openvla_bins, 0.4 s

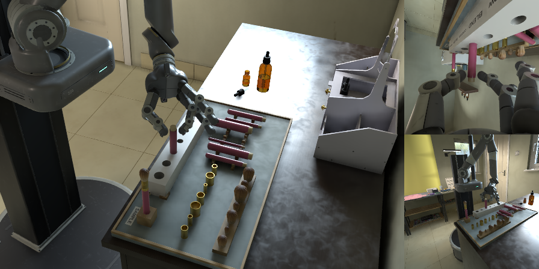R -74 -18 1159, 15 90 -41, 98 -9 16, 25, tips 0 -25 175, 30 101 173, 0 23 178, -30 101 173. Base. Camera 865, 3 -77 -64

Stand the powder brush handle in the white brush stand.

128 125 127 131 126 128 52 128 128 129 128 137 120 128 128 128 128 136 121 128 128 128
